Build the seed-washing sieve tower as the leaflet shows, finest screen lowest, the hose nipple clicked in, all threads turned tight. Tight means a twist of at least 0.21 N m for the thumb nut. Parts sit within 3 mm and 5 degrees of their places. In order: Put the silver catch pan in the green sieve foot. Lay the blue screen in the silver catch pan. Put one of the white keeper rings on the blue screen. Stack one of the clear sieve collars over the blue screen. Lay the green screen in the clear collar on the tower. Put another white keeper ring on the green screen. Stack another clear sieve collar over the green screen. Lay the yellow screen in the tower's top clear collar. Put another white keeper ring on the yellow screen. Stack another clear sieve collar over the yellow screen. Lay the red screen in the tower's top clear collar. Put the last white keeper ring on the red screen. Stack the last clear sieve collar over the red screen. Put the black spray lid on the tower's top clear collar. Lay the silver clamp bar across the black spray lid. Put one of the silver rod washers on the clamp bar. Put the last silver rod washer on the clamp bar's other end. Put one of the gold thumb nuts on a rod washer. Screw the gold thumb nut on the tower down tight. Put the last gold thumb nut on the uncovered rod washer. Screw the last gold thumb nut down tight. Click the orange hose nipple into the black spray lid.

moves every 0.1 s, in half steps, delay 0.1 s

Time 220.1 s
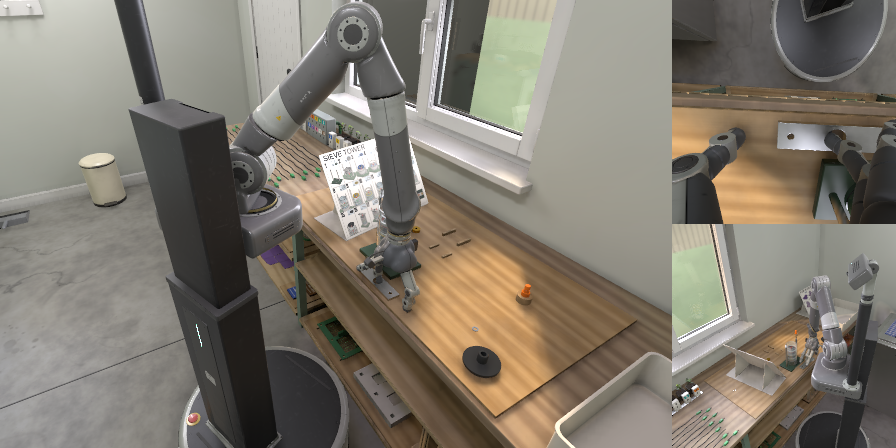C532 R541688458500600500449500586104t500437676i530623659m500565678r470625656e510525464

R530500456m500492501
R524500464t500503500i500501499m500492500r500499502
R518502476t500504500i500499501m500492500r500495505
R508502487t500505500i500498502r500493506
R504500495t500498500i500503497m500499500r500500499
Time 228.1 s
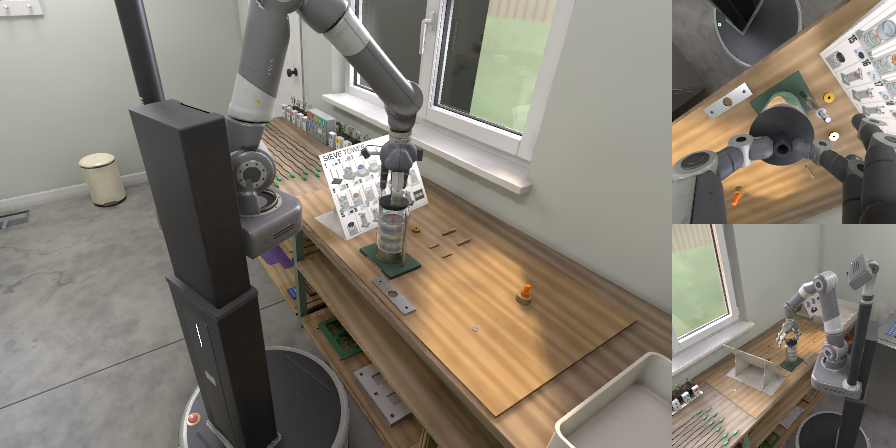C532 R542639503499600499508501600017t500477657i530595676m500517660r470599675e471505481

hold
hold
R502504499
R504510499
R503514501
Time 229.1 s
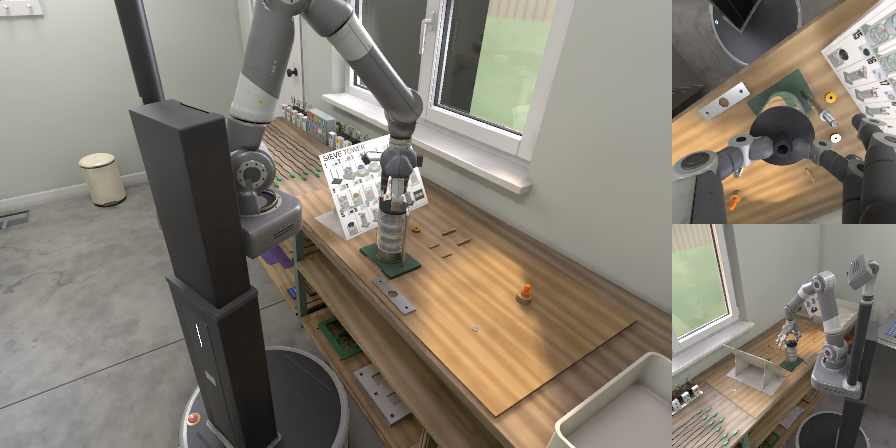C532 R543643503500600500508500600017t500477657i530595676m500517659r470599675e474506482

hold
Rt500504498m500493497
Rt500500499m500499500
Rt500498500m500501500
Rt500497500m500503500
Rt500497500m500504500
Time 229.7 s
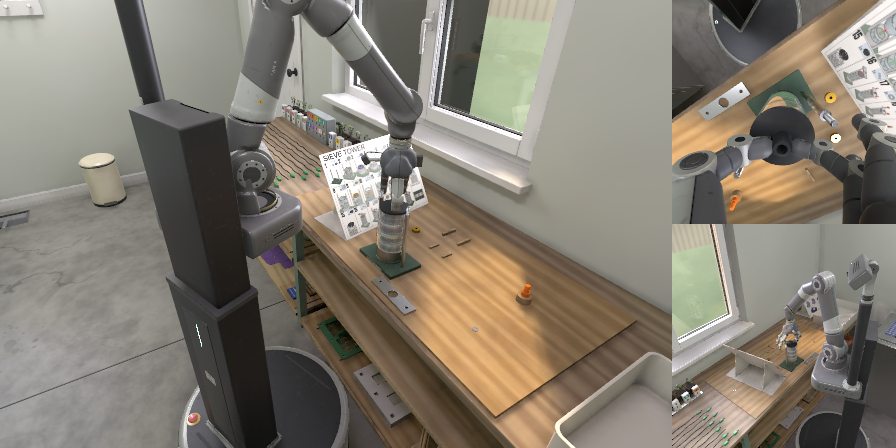C532 R543643503500600500508500600020t500475658i530595676m500518660r470599675e474506482

Rt500492501i500508496m500510500r500507496
Rt500494500i500517491r500515491
Rt500497500i500517491r500516490
Ri500516490r500515490
Ri500514489r500512491
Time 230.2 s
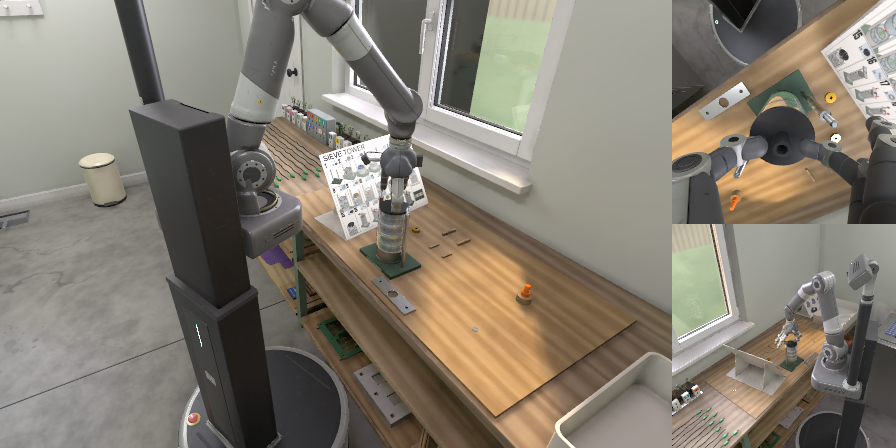C532 R543643503500600500508500600036t500469658i530609669m500528660r470611668e474506482

Ri500511491r500509492
Ri500508493r500506495
R500492500r500504496
R500478500
R500464486500506500500t500493502i500501499m500508503
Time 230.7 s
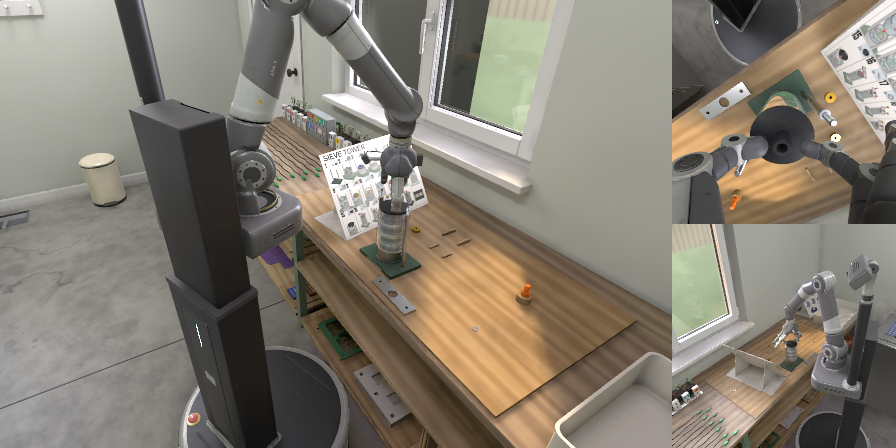C532 R543642503500600500508500600036t500469658i530623658m500528660r470621660e474506481

R498456461500518500500t500492503r500505496
R497460430500540500500t500493503r500503497
R494472401500566500500r500504497
R494490386499582503500r500501499
R494506386499586503500
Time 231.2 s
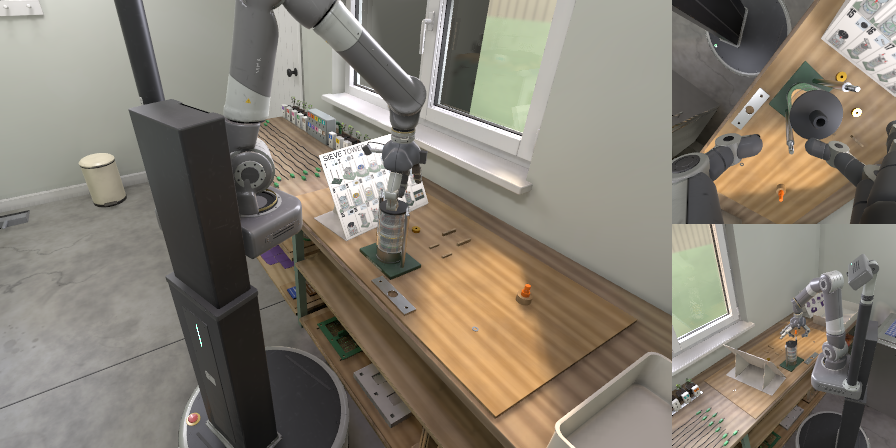C532 R542632486500600500545500589051t500462661i530624657m500536663r470625656e464503476

R494528398498576501500
R494550412498558501500
R496574433498538501500r500502498
R498594458499522498500
R498612479r500503497
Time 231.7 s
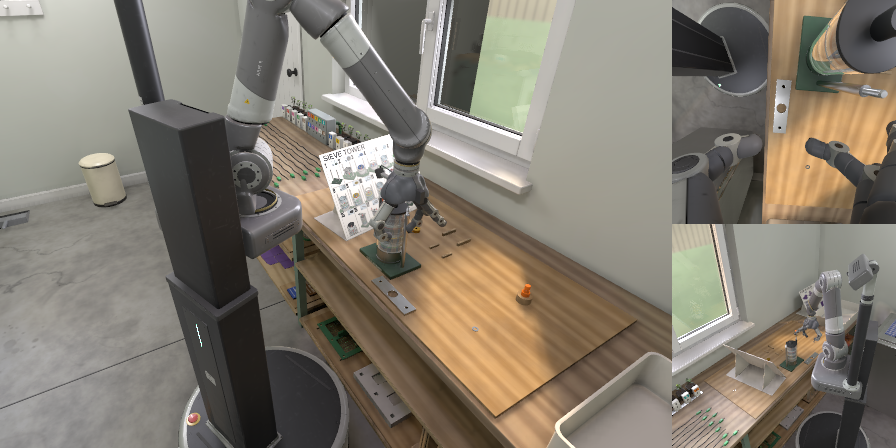C532 R540645462499600501586500551051t500461661i530624657m500536663r470623659e471505473

R499626496
R501628502499500498500
R499618503
R498592501499498498500
R499560503
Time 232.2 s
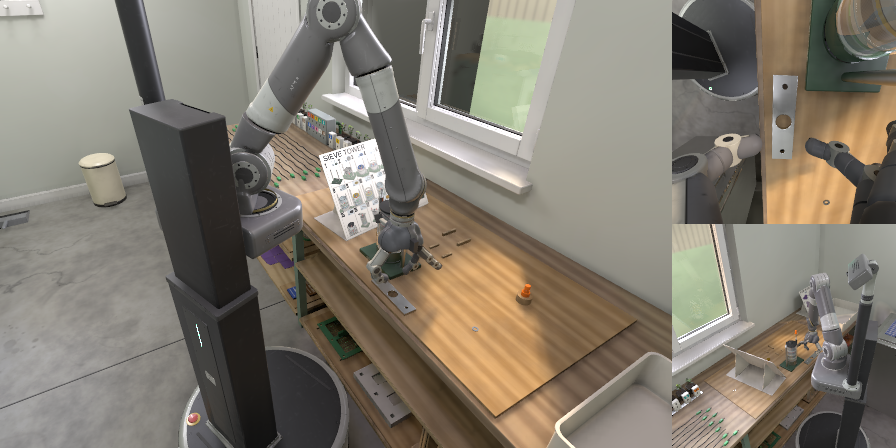C532 R540675460499600500588501548051t500461661i530624657m500536663r470622659e499517473

R501534504
hold
hold
hold
R500500500
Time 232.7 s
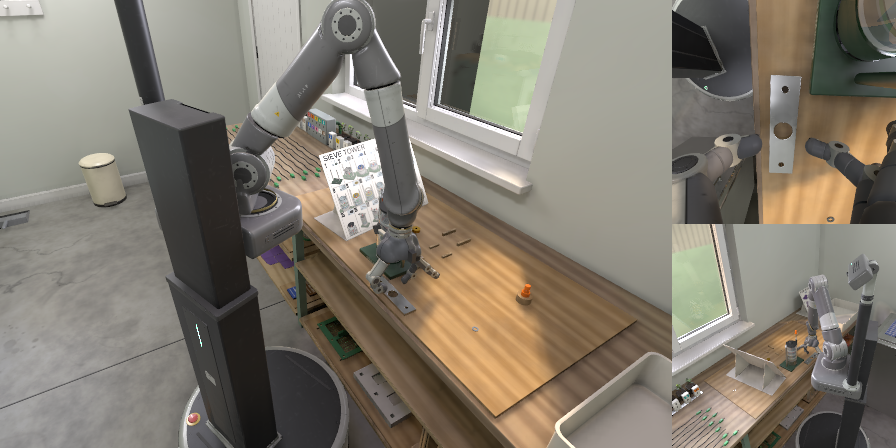C532 R540684460500600500587500549051t500461661i530624657m500536663r470622659e507522471

R500508500
R498520501
R497528499500502500500
R499532498
R500528500
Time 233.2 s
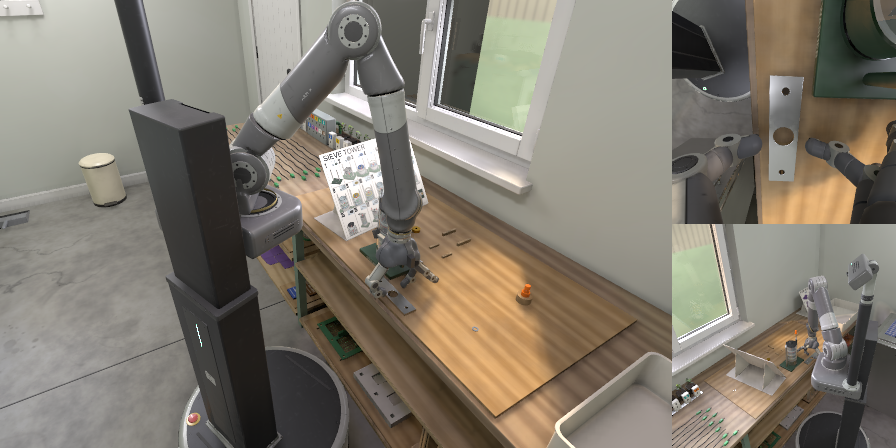C532 R540688460500600500587500549051t500461661i530624657m500536663r470622659e510525470

R501520502
R500512500
hold
Rt500504498m500496498r500502498
Rt500512498m500488498
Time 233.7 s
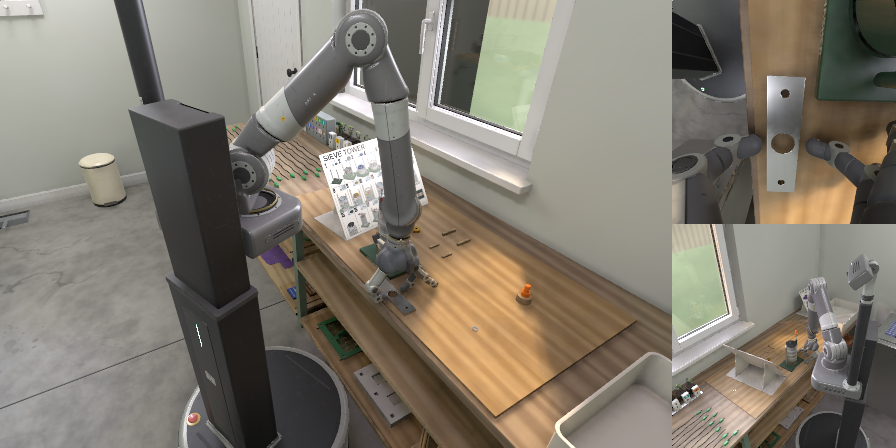C532 R540692460500600500587500549051t500462660i530624657m500536662r470622659e513528469

Rm500488498
Rm500490499
Rt500498500m500499499
Rt500508497i500497503m500491496r500502498
Rt500513494i500495505m500483491r500498501
Rt500518492i500493506m500479489r500494505
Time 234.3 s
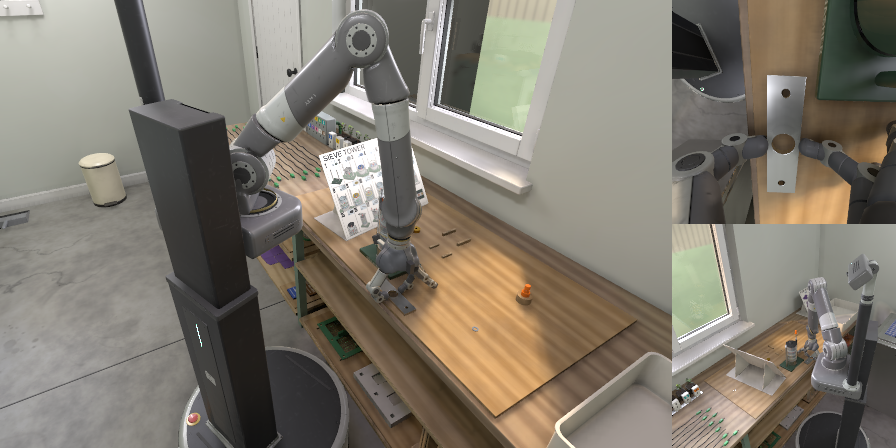C532 R540692460500600500587500549035t500469659i530624657m500527660r470621660e514528469

Rt500513495i500492506m500483493r500493505
Ri500492506r500495504
Ri500492506m500483492
Rt500512494i500492505r500496503
Ri500492505
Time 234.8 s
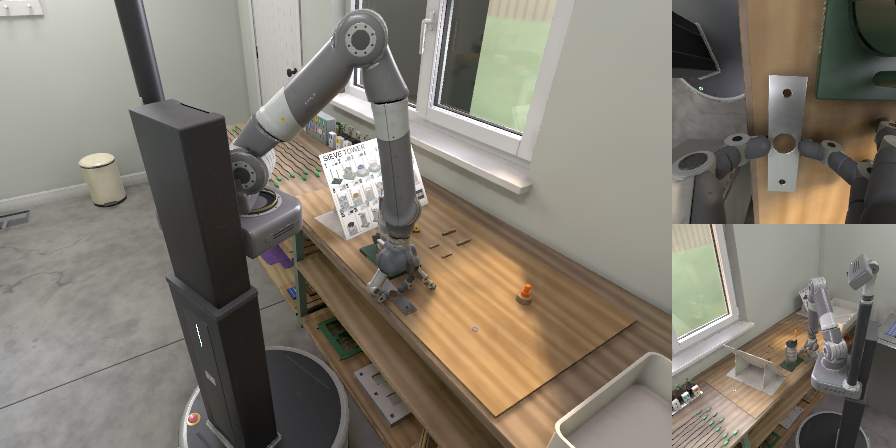C532 R541692460501600500587499549031t500472659i530615665m500527660r470614666e513528468

Ri500492505
R497498499
R497492499t500513493i500492505m500481491
R497482499i500492505r500497502
R498466501t500514493i500492505m500480490r500497502
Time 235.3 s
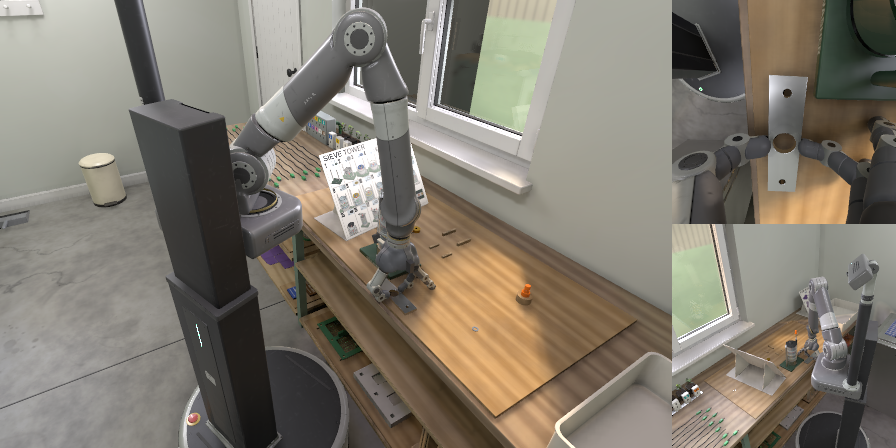C532 R540691460501600500587499548031t500472659i530609669m500527660r470612668e512527468

R500434500i500492504m500479490r500497502
R500402500i500493503m500478489r500496502
R500380500
R500370500t500515492i500496502r500496502
R500368500r500494503
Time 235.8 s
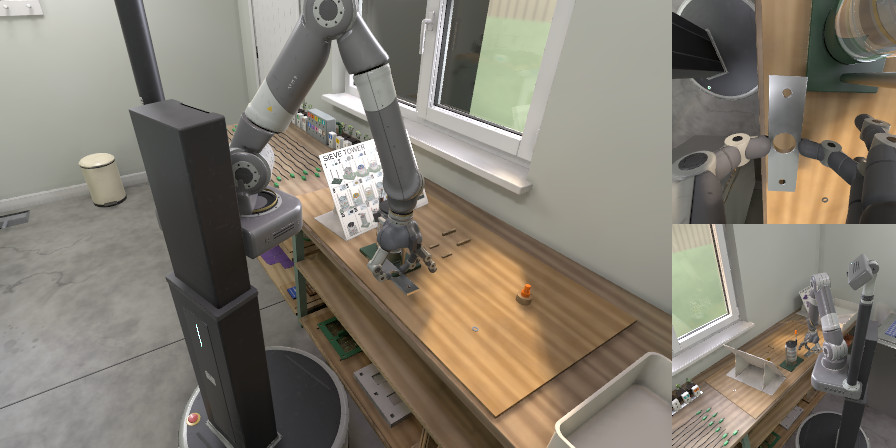C532 R540671460500600500587500549031t500472659i530597675m500527660r470606671e495514473

R501368504
R502380521r500494503
R503398541r500495502
R507420575499498503500
R507438604m500479490r500496502
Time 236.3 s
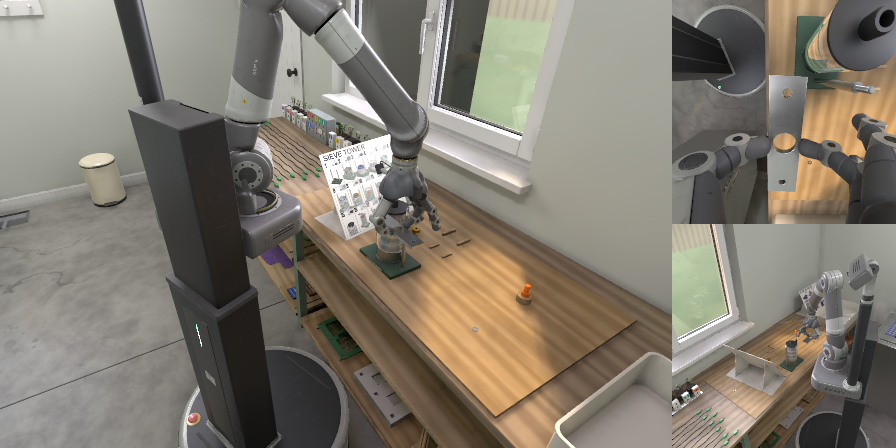C532 R540637465501600500587499549031t500472659i530595676m500527660r470599674e466503473

R508456620501498502500
R506474621500498500500
R506502606500498500500
R506526588
R503536555503498501500
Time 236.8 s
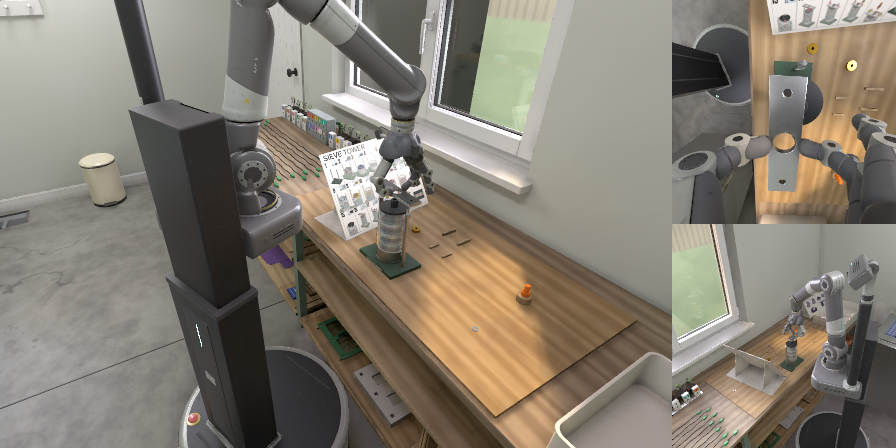C532 R542628495500600499586500550031t500472659i530595676m500527660r470595676e462503477

R502530525
R500516507
hold
hold
hold
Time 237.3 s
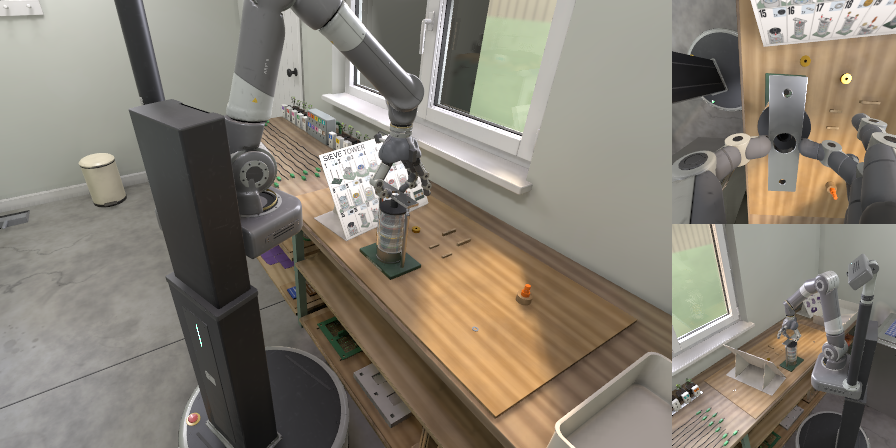C532 R542634503500600500586500551031t500472659i530595676m500527660r470595676e468504481

R501504497
R501508497
R499512498
R500514500
R500518500
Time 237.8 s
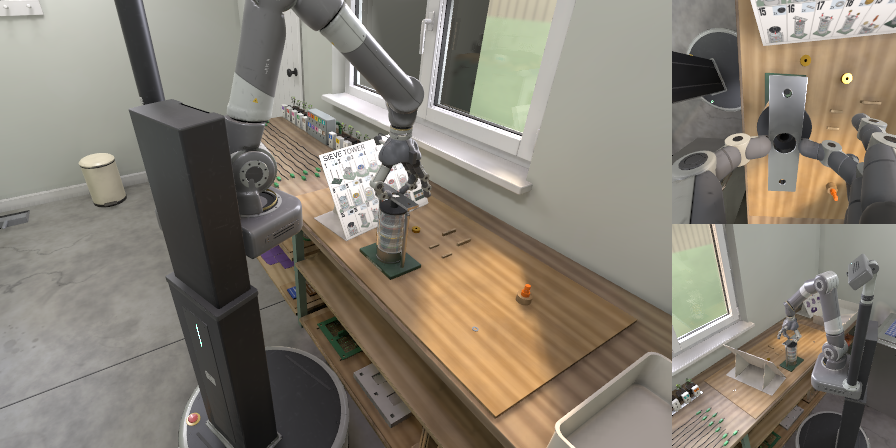C532 R542636502500600500586500551031t500472659i530595676m500527660r470595676e469504481

R500518500
R500518500
R500518500
R500514500
R500510500
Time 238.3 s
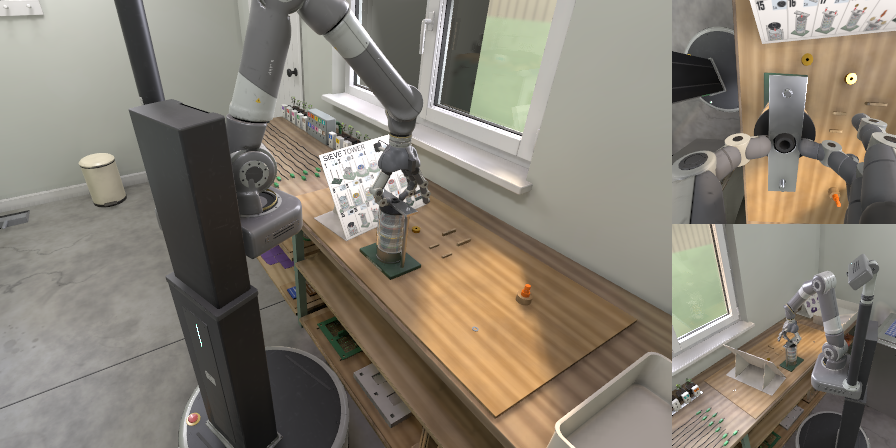C532 R542641502500600500586500551031t500472659i530595676m500527660r470595676e472505482

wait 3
Rt500508496m500489495
Rt500500501m500499500
Rt500498500m500501500
Rt500497500m500503500
Rt500495500m500505500
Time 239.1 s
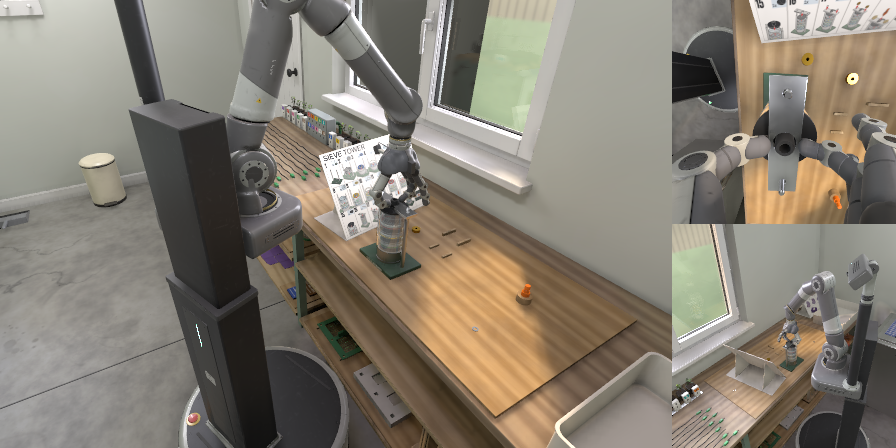C532 R542642502500600500586500551032t500472659i530595676m500527660r470595676e473506483

Rt500491500i500508496m500508502r500508496
Rt500492501i500517491r500517491
Ri500520488m500504501r500523486
Ri500516489r500520486
Rt500499500i500514489r500513490
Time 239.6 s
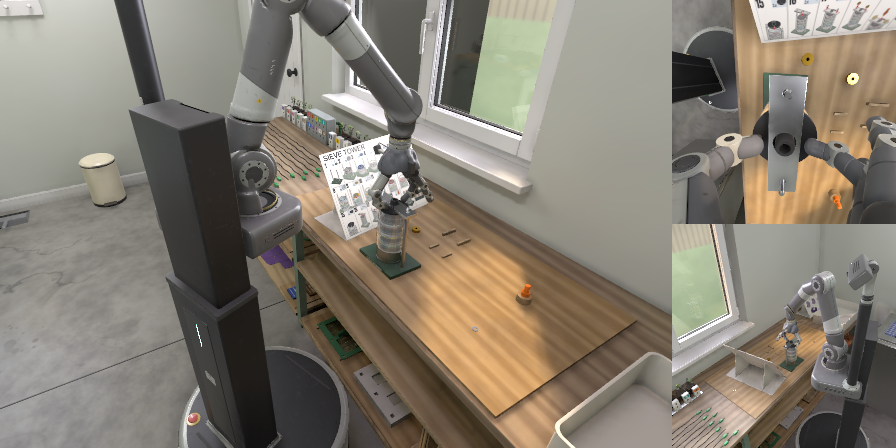C532 R542642502500600500586500551049t500463660i530612667m500535662r470614666e473506483

R500494500i500510492r500508493
R500482500
R504464495t500508498i500504497m500492498r500502498
R508450487t500501499m500498499
R518456473t500505498i500497503m500492497r500501499
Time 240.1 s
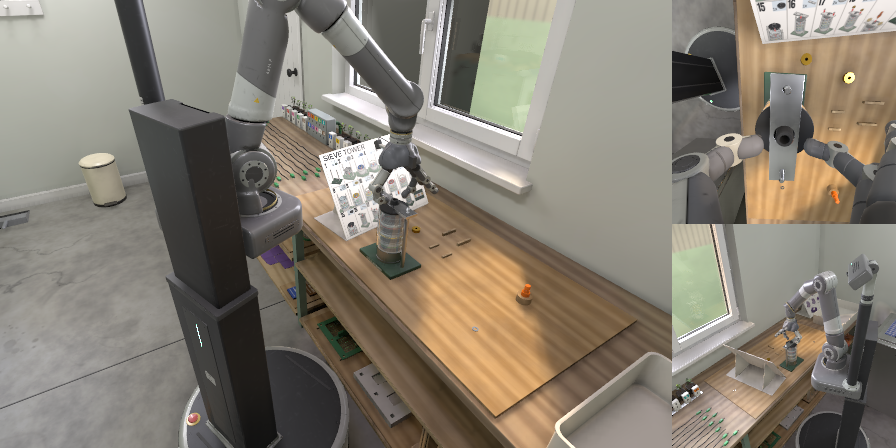C532 R543637502500600500586500551044t500465659i530624657m500532661r470622660e470505482

R529476454t500504499i500499500m500497499r500503497
R543504435t500508499i500500499m500495499
R552532420498502501500i500502498m500496501
R558552413m500496500
R557564412500502500500t500499500m500499500
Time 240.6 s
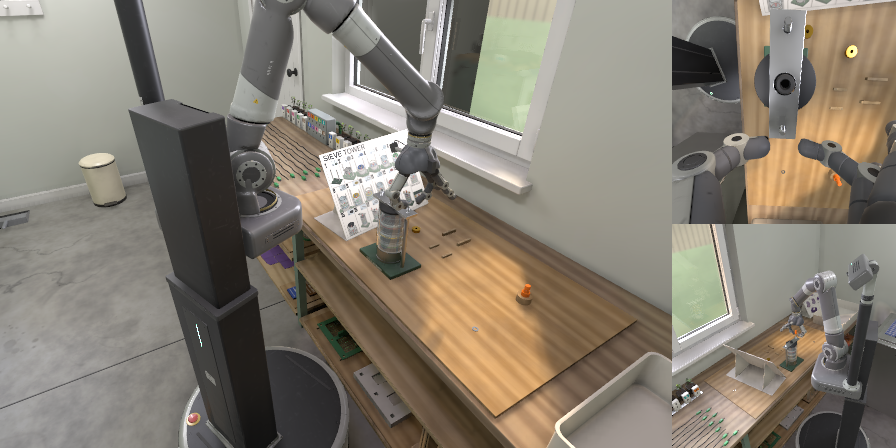C532 R553637485499600500586501551031t500472658i530624657m500526660r470621660e474506480

R557568412t500503498i500496503m500492496r500501499e584532482
R556568415t500501500i500500501m500499500r500504497e584538475
R556570415t500502499i500499501m500494499r500503498
R556572415499502498500t500507497i500496504m500489496r500499500
R556570415t500500501i500501499m500502501r500502498
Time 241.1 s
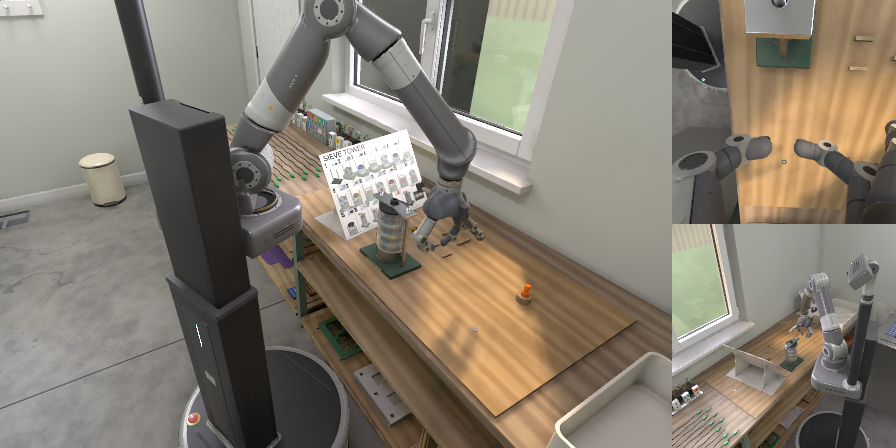C532 R569656462498600500587501550023t500474657i530624658m500521659r470624658e498516475

R556570415
R554570416t500497502r500503497
R555572417499502496500r500505496
R553570424r500505496
R545564434r500505496
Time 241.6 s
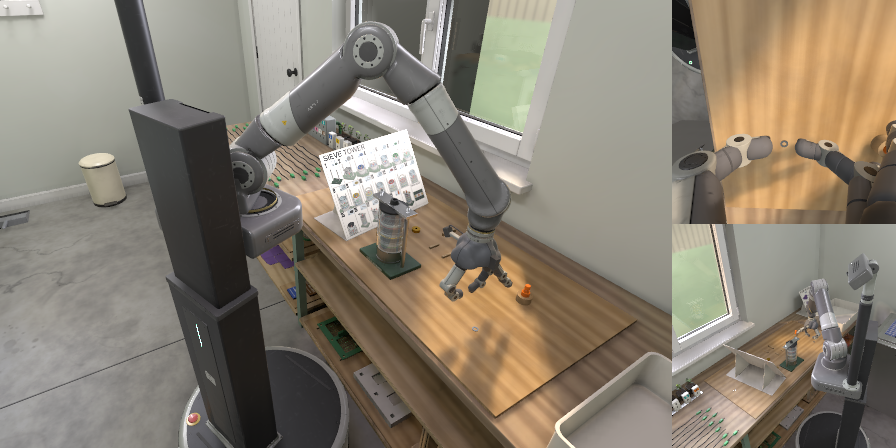C532 R584675438499600500588501548026t500474658i530624657m500523660r470620661e518533463

R531552453
R518536476
R509520492r500501499
R503508498
R500502500
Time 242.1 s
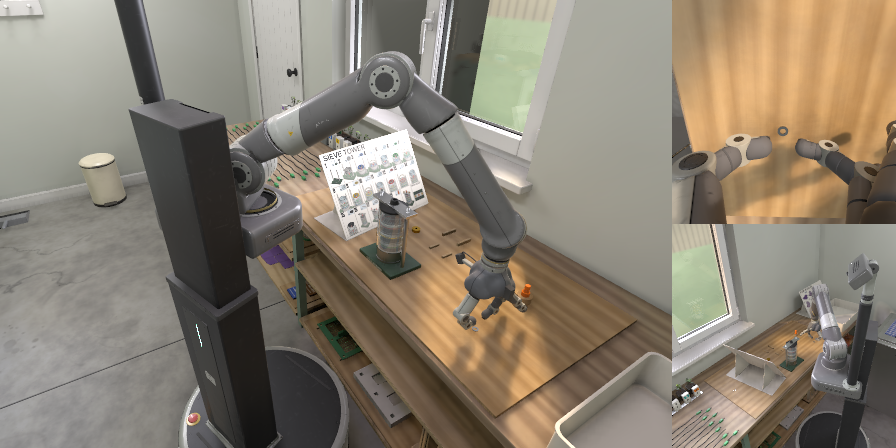C532 R590686429500600500588500548026t500474658i530624657m500524660r470623658e526546456

R500500500500500500500
hold
hold
R498510501
R497522502
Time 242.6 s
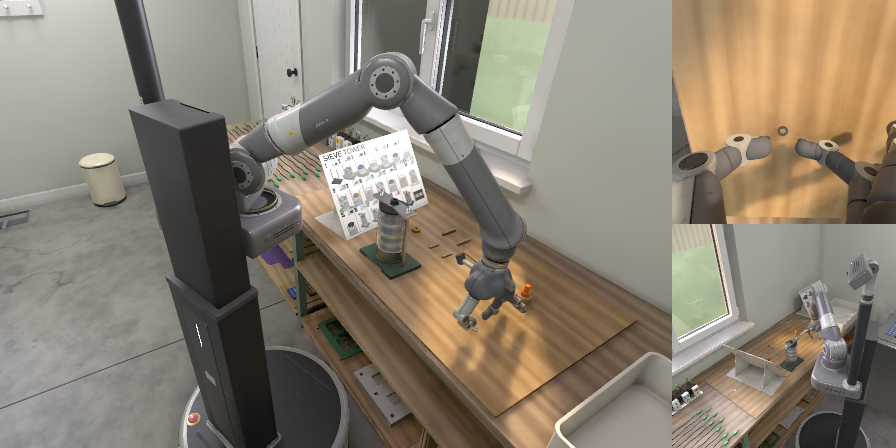C532 R590686429500600500588500548026t500474658i530625657m500524660r470623658e527546456

R498528501
R500526500
R500520500
R500514500
R500506500
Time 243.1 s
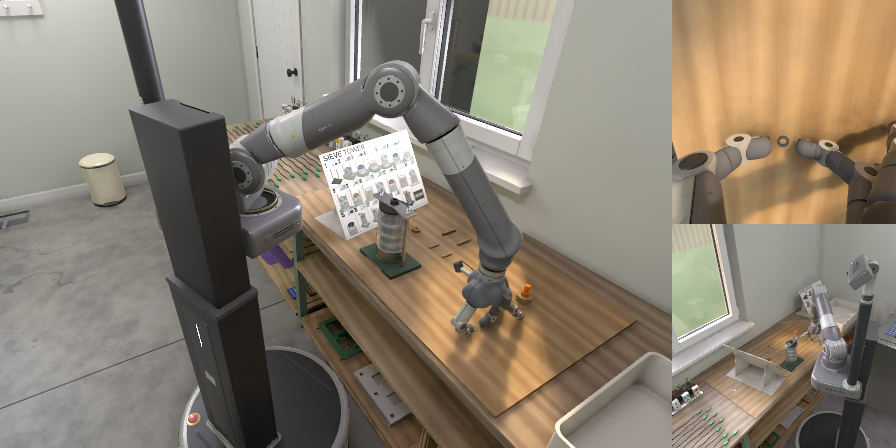C532 R590693429500600500588500548026t500474658i530625657m500524660r470623658e529550455

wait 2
Rt500504500m500496500
Rt500505500
Rm500496500
Rt500504500m500496500
Rm500496500
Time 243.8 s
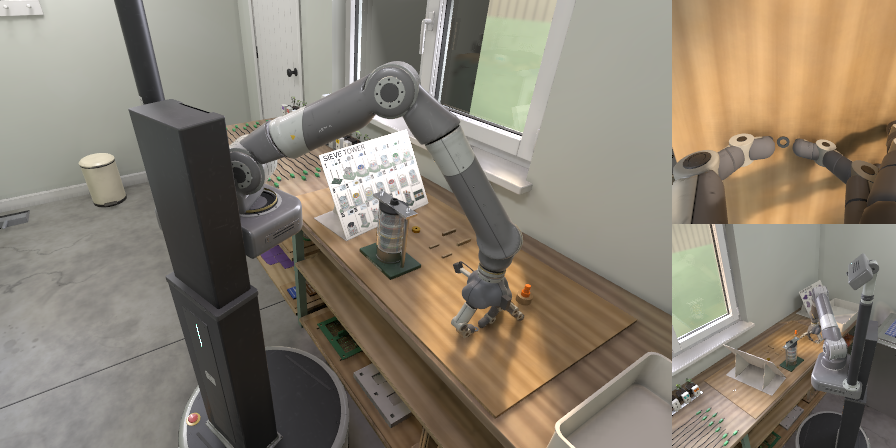C532 R589693429500600500588500548019t500478658i530625657m500520660r470623658e529550455

Rt500503500m500496500
Rt500503500m500496500
R501502502t500504500m500496500
Rt500504500m500496500
Rt500504500
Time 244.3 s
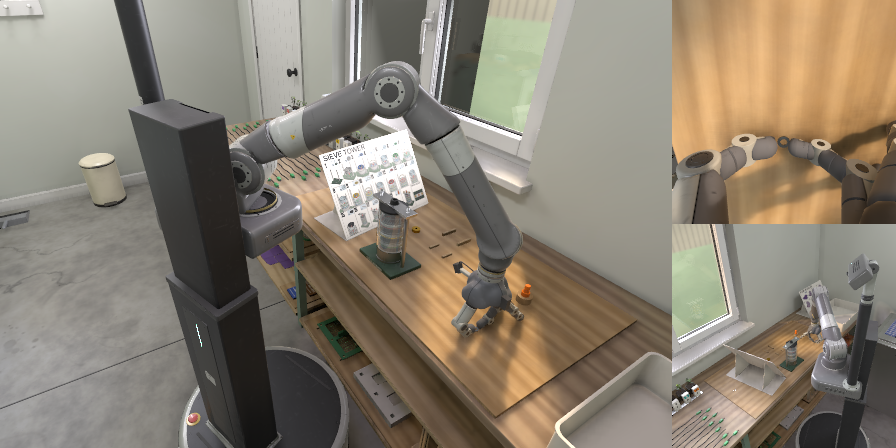C532 R589693429500600500588500548011t500480658i530625657m500514660r470623658e529550455

Rt500504500
Rt500500499r500501499
Rt500502498i500496504m500496498r500499501
Ri500493506m500495497r500495505
Rt500503499i500493506m500495498r500492506
Ri500492506r500492507
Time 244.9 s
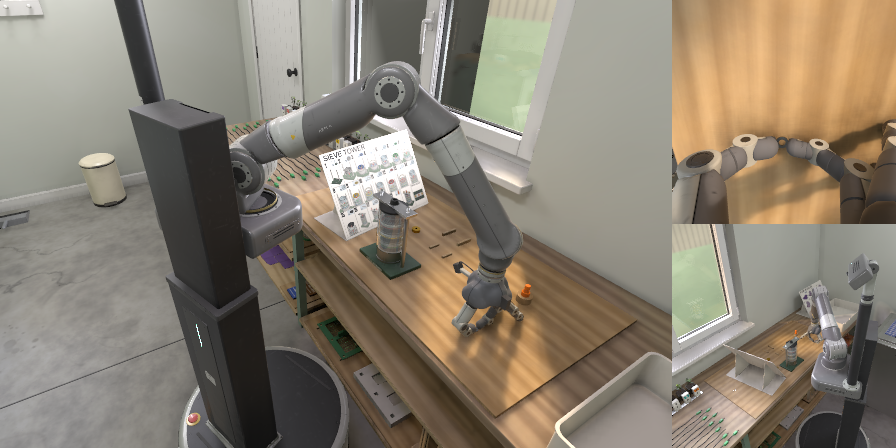C532 R590693429500600500588500548009t500481658i530621660m500513659r470621660e529550455

Ri500492506r500492506
Ri500492506r500492506
hold
R496502498i500492505r500492506
R494490499
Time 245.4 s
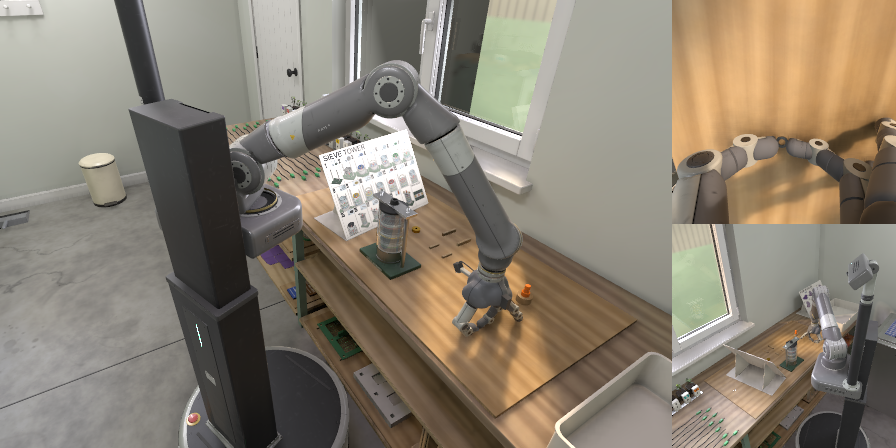C532 R590693430501600501588499548008t500481658i530616664m500513660r470616664e529550454

R494474502i500492505r500492506
R490446514i500492505
R483420528i500493504
R472406548i500493504r500500499
R461404564i500494503r500501499
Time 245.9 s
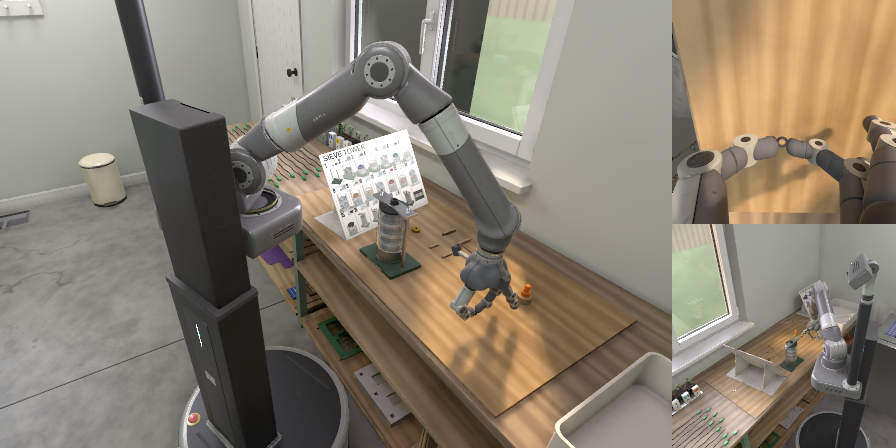C532 R587679434500600500588500548008t500481658i530605671m500513660r470608670e524541458

R453406574r500500499
R451410578r500496502
R450412579
R448414580499498503500r500494504
R448414580r500494503
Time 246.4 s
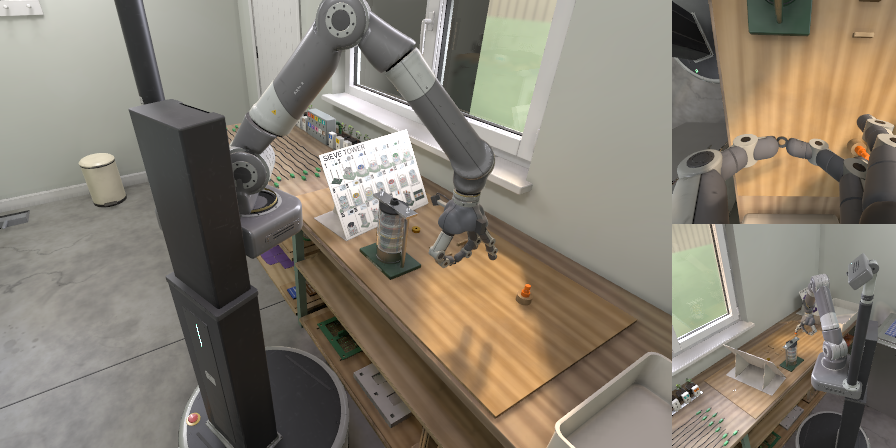C532 R574654454501600500587499549008t500481658i530600673m500513660r470605671e504520470

R451412581
R451412581
R451414581501498502500
R447422586
R441432592
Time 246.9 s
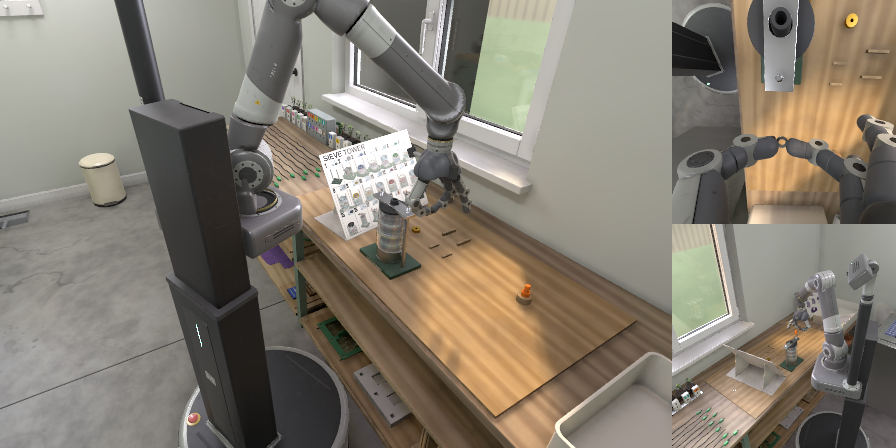C532 R560631476501600500587499550008t500481658i530600673m500513660r470599674e480507477

R438456599
R436480605
R436508605499498503500
R438530602
R445542587
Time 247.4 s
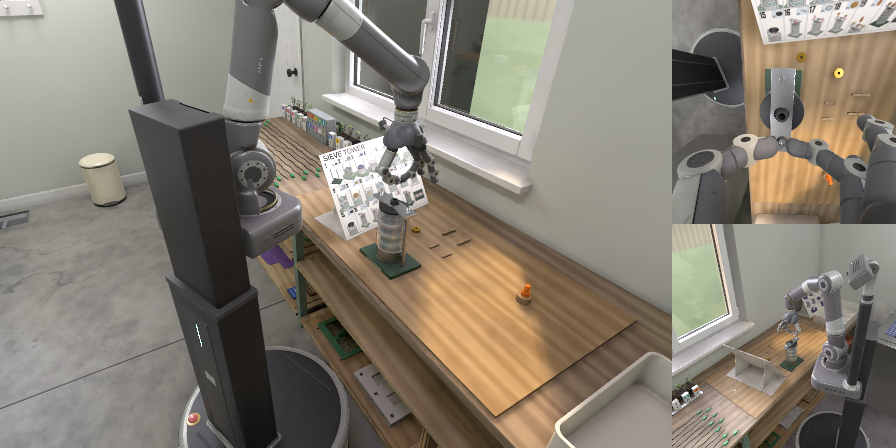C532 R545624501500600499586500550008t500481658i530600673m500513660r470599674e464503478

R456544568
R473540539
R489530517
R498518504503500501500
hold
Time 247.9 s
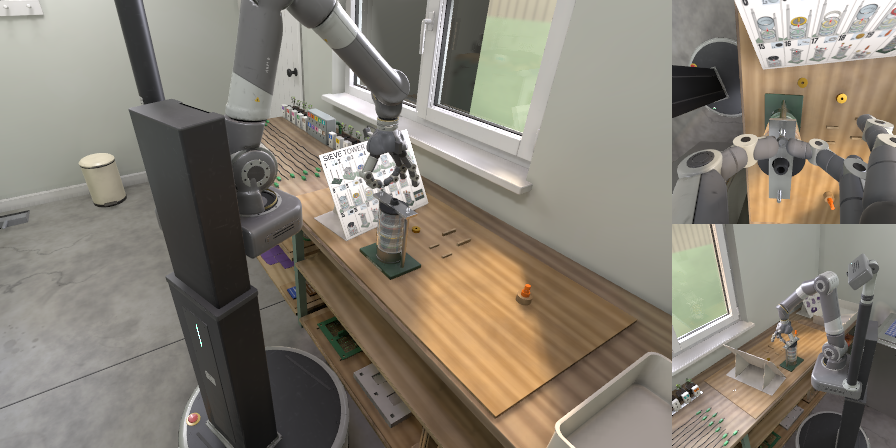C532 R535635516500600499586501551008t500481658i530600673m500513660r470599674e466504482

hold
hold
hold
R500504500
R500508500
R500512500
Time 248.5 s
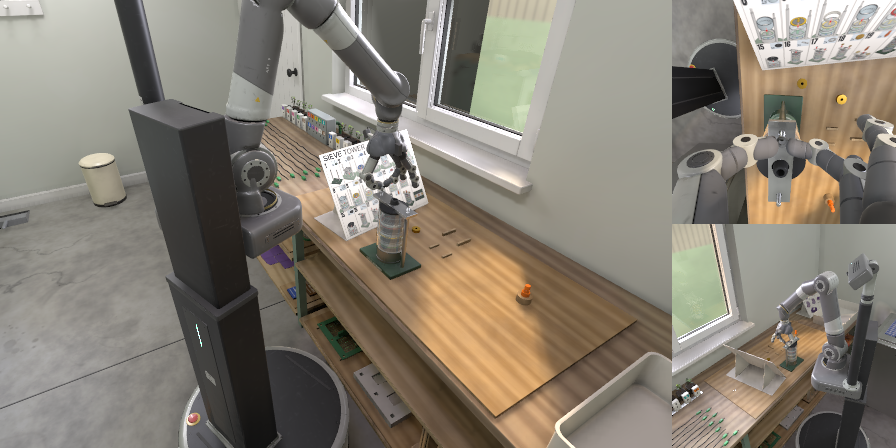C532 R535636516500600500586500550008t500481658i530600673m500513660r470599674e466504483

R500514500
R497516499
R498518501
R500516500
R500512500m500497498
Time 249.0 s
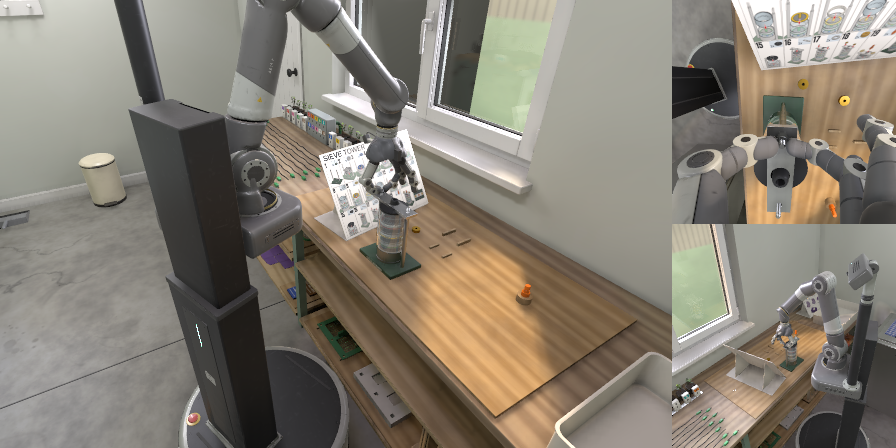C532 R535640516500600500586500551008t500481658i530600673m500513660r470599674e469505484

Rt500501500m500499500
Rt500499500m500501500
Rt500497500m500502500
Rt500496500m500504500
Rt500493500i500509495m500509500r500509495
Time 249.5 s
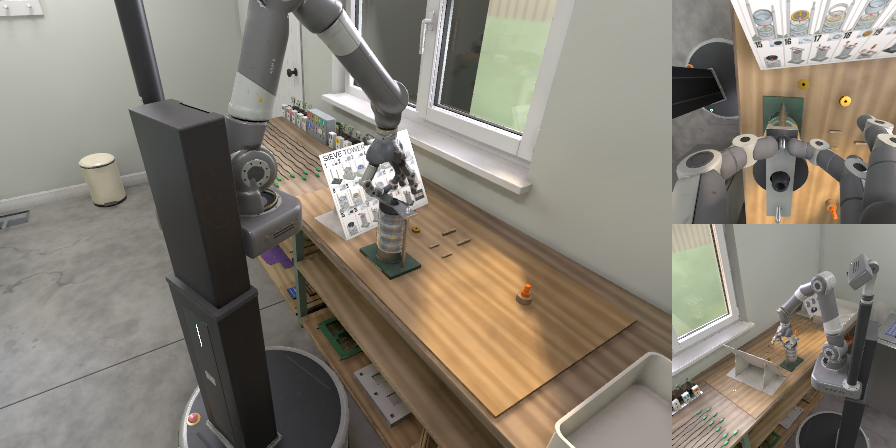C532 R535641516500600500586500551011t500480658i530600673m500514660r470599674e470505484

Rt500495500i500514492r500515491
Rt500497500i500515491m500506500r500516490
Ri500513491r500515490
Ri500511492r500512491
Ri500509493
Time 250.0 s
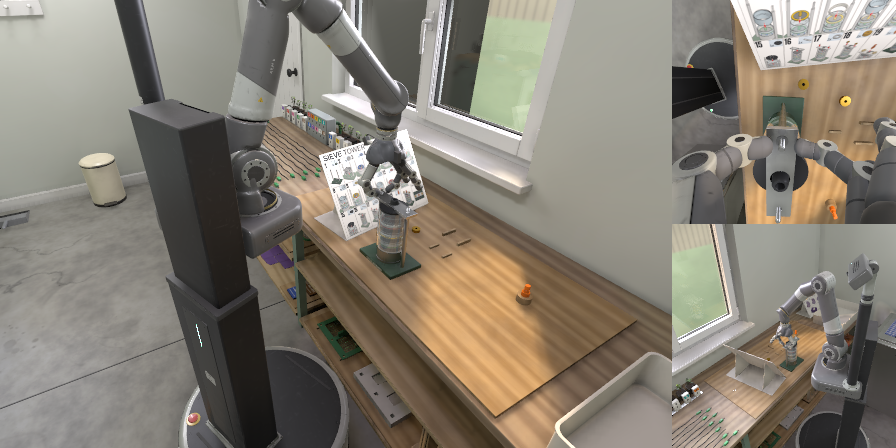C532 R535641516500600500586500551024t500475658i530617663m500522660r470619662e470505484

Rr500504497
hold
hold
R499488503i500501499
R498476508m500501500r500501499
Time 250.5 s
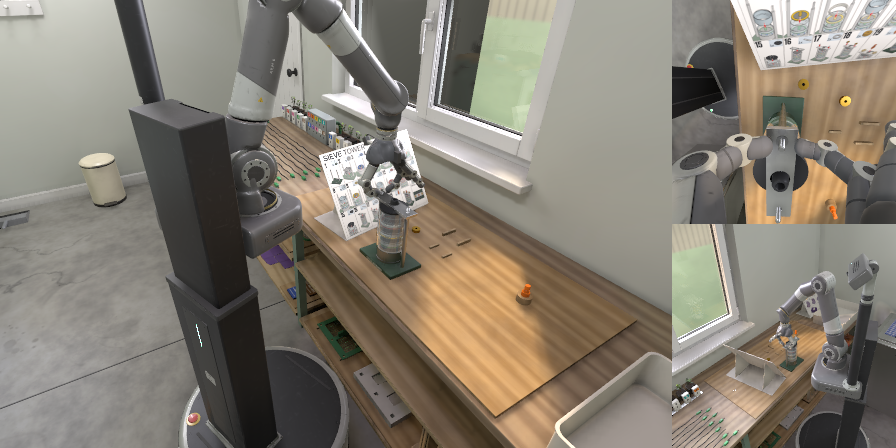C532 R535641516500600500586500550024t500475658i530624658m500522660r470624658e470505484

R495468532
R489466560
R485464592
R481462612
R478462618
